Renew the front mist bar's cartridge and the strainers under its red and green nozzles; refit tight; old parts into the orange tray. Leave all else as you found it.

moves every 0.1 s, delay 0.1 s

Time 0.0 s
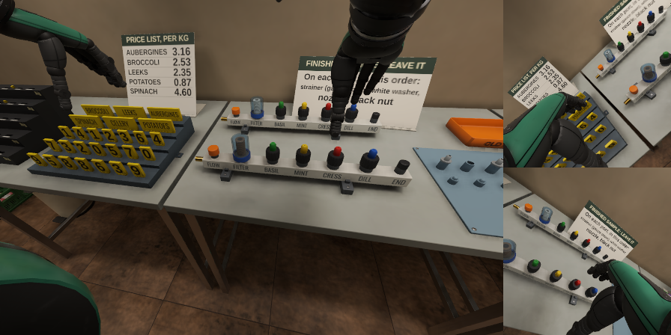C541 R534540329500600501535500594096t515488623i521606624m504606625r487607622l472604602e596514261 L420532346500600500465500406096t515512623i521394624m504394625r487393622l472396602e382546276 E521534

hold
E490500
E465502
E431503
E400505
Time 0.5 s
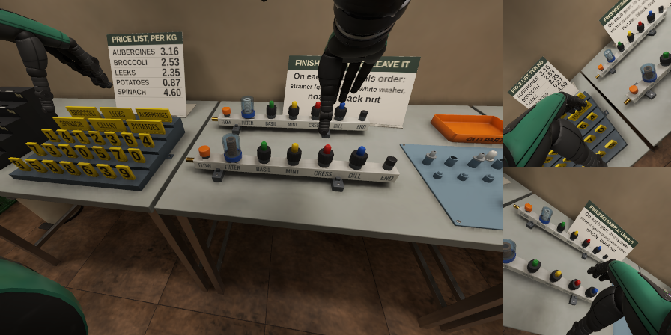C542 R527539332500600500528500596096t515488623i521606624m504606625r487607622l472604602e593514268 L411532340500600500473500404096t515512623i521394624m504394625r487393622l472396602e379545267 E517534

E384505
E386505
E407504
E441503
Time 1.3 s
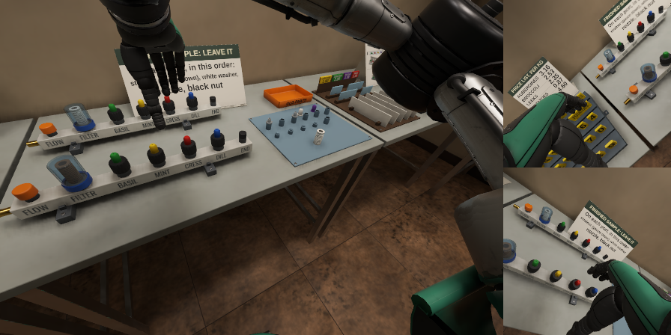C543 R463539328499600500467500595096t515488623i521606624m504606625r487607622l472604602e553514314 L363532268500600500533500406096t515512623i521394624m504394625r487393622l472396602e379545190 E481536

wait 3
R500500499499500501500
R498502497497500502500
R497504493494500504500e503500501
R495505489491500506500e505500500
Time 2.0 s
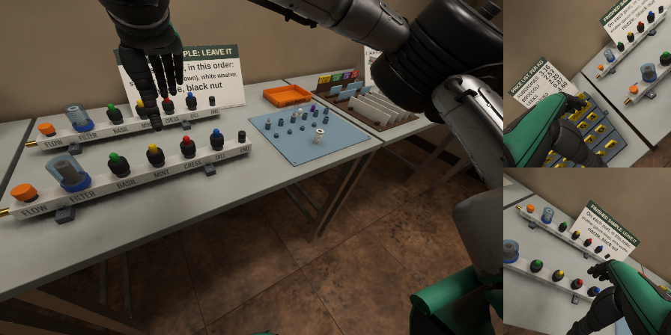C543 R462540327497600497467502594096t515488623i521606624m504606625r487607622l472604602e553514315 L363532268500600500533500406096t515512623i521394624m504394625r487393622l472396602e379545190 E481536

R493506486488500508500e506504501
R492507481485500510500e508505501
R491507477481501512500e510508502
R490504473477502514500e512507501
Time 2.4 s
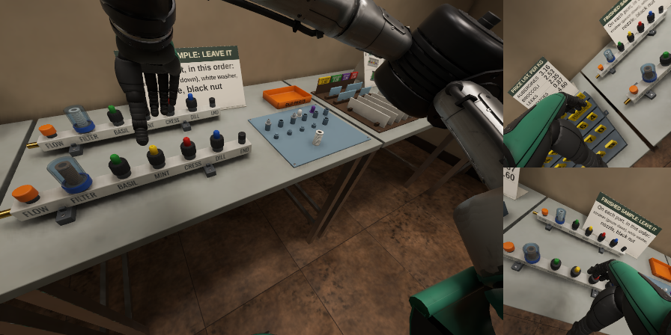C543 R458543320485596478466516593096t515488623i521606624m504606625r487607622l472604602e556516315 L363532269500600500533500406096t515512623i521394624m504394625r487393622l472396602e379546191 E481536

R489501470473504515500e513508501
R488492467469506516500e514506500
R490490465465508516500e513511501 L501501499
R490480467461510517500e518511500
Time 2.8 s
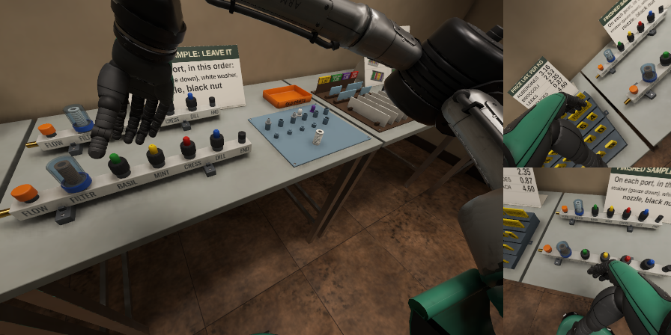C543 R452541305463573443465546582096t515488623i521606624m504606625r487607622l472604602e561519315 L363532268500600500533500406096t515512623i521394624m504394625r487393622l472396602e379545190 E481536

R491472470457512517500e519511499
R493465476454513516500e518514499
R496458484450515515500e519514498
R498454496446517513500e521514497
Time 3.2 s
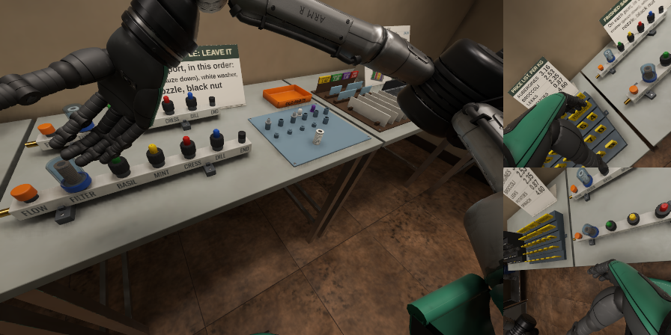C543 R448526292439516423462580546096t515488623i521606624m504606625r487607622l472604602e568523315 L363532268500600500533500406096t515512623i521394624m504394625r487393622l472396602e379545190 E481536

R501452509443518511500e520513496
R505453522440518509500e520513495
R508457535438519508500e520512494
R511462546436519508500e521511493
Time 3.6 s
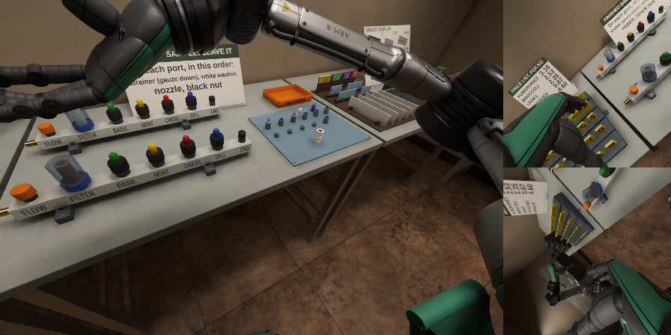C543 R449501301423445467451583474096t515488623i521606624m504606625r487607622l472604602e579529313 L363531268500600500533500406096t515512623i521394624m504394625r487393622l472396602e379545190 E481536

R515470554435519508500e520509492
R518477560434519508500
R521485560435518508500
R524494556436517508500
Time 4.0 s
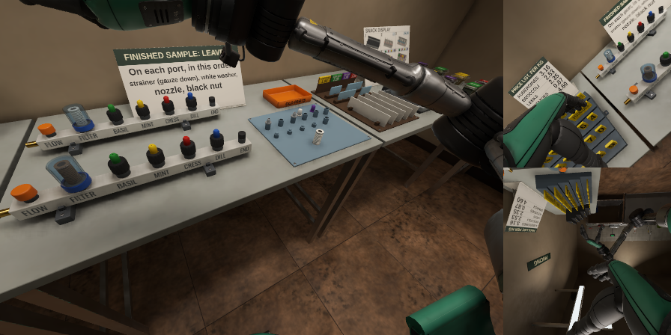C543 R455491325430440539433536435096t515488623i521606624m504606625r487607622l472604602e585532311 L363532268500600500533500406096t515512623i521394624m504394625r487393622l472396602e379545190 E481536

R526504548438517507500e512500494
R527515539441516506500
R527525528443515505500
R527532518445515504500
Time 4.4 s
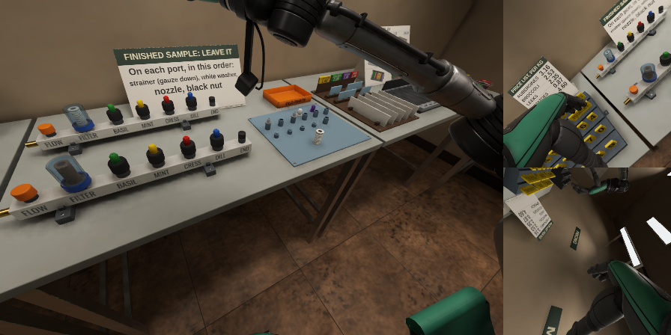C543 R467497347449495586418472450096t515488623i521606624m504606625r487607622l472604602e590532308 L363532268500600500533500406096t515512623i521394624m504394625r487393622l472396602e379545190 E481536

R526537506448515502500e507500496
R526539496452514500500e507502496
R526539488455514498500e507500496
R526536482459513496500e506498496
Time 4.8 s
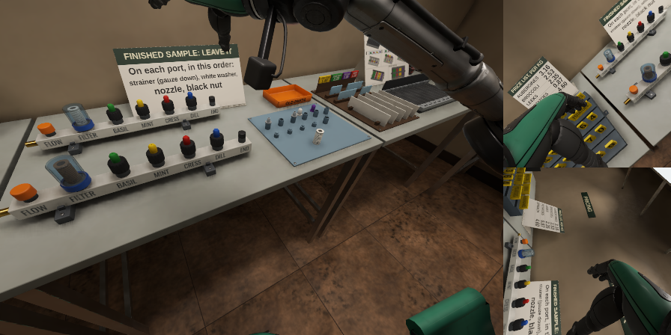C543 R479516348466558574414450500096t515488623i521606624m504606625r487607622l472604602e593532306 L363532268500600500533500406096t515512623i521394624m504394625r487393622l472396602e379545190 E481536

R525534476463512495500e504500497
R525529473467511494500
R524525473470510493500
R522520473474509492500
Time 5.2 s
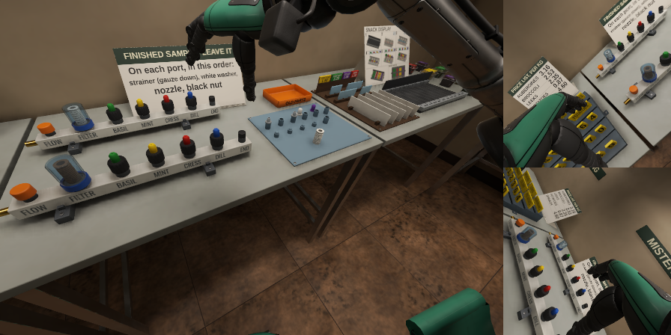C543 R490531336481591538414466539096t515488623i521606624m504606625r487607622l472604602e596532304 L363531268500600500533500406096t515512623i521394624m504394625r487393622l472396602e379545190 E481536

R521517475479508492500
R519512477483507493500
R515509481486505494500e499501500
R512506485489504494500
